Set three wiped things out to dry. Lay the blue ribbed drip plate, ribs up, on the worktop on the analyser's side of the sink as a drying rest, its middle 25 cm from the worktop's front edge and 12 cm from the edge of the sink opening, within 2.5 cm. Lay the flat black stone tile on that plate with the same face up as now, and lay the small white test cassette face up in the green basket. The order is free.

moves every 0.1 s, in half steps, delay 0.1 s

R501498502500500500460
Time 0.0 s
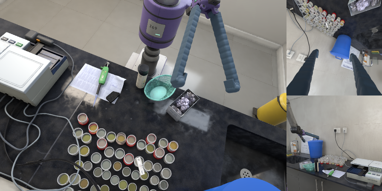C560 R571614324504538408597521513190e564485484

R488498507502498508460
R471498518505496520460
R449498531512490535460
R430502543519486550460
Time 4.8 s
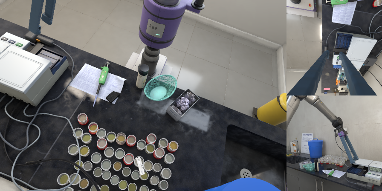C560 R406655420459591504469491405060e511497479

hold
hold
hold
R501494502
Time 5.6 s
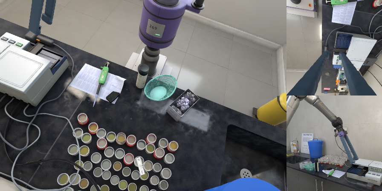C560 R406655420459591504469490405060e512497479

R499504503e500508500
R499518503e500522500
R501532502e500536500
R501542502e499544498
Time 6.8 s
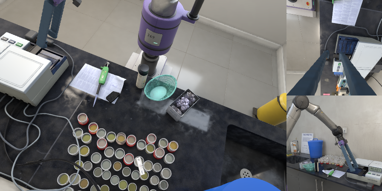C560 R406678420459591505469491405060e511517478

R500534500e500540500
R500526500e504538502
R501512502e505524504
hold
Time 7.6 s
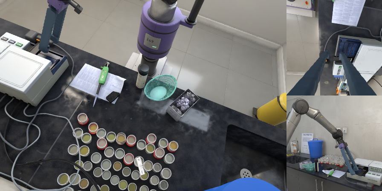C560 R406685420459591504469490405060e512527479

R500500500
R499504498500498500500
R499508498
R499508498500498500500
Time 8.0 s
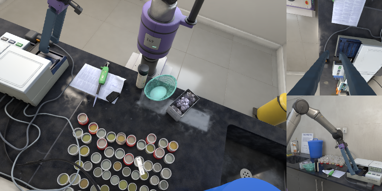C560 R406686419459591504470491405060e511527478

R500508500500498500500
R500508500
R500508500
R501508502
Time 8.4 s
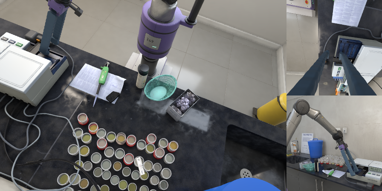C560 R405688419459591504470491405060e511528477

R501496502
R501496502
hold
hold
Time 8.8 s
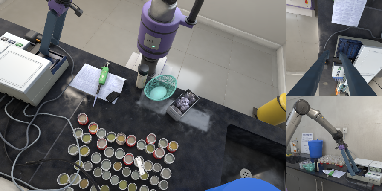C560 R406688419459591504470490405060e511528478

hold
hold
R495500489
R493502476
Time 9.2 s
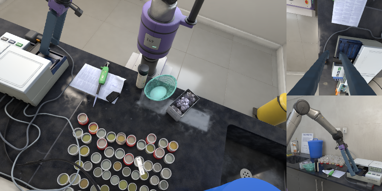C560 R405688419459591504470491405060e510528477

R490502469
R489500471
R494492487
R501486509
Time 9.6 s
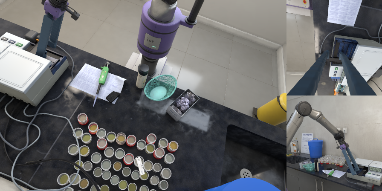C560 R403688413459591504470491405060e508530474

R507484531
R508492540
R507504534
R504514521
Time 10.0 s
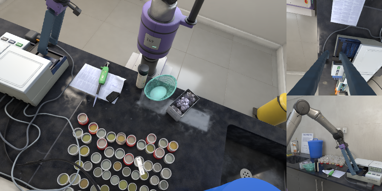C560 R405687420458591503471490405060e510527478

R499516510
R500514504
R501508502
R499504498
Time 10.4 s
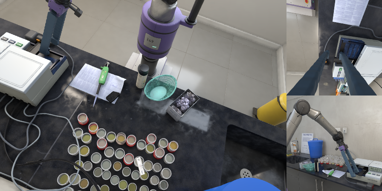C560 R404690421458591504471490405060e509528478

R499504494
R497504488
R497504488
hold
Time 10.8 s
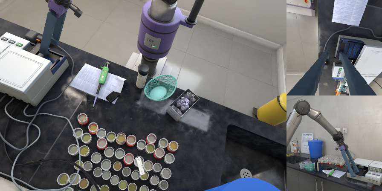C560 R404690420458591503471490405058e509528477

hold
R498496492
R497488495
R497478495
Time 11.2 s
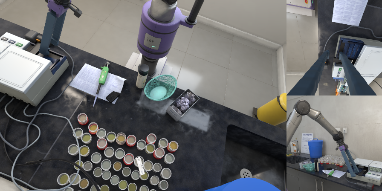C560 R404690420459591504471491405058e509528477

R496468493
R493464493
R489464493
R481468495
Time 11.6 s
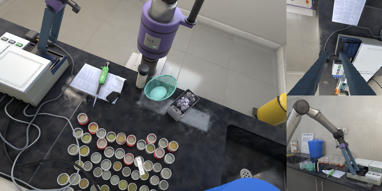C560 R403683420459591504471491405059e511527479

R473472498
R468480501
R467490504
R468500506
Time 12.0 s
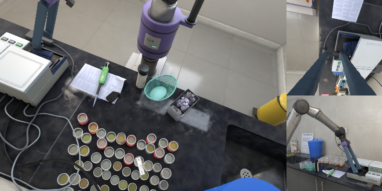C560 R398679421459591504471491405058e509527480

R474506504
R483512503
R490516504
R497518502
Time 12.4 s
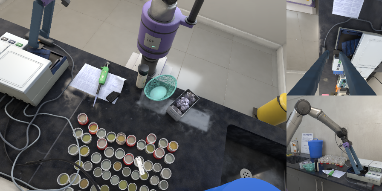C560 R394682422459591504471491405059e506528480

R499516503
R505504504496506498500
R510492505491516494500
R510484496482528490500
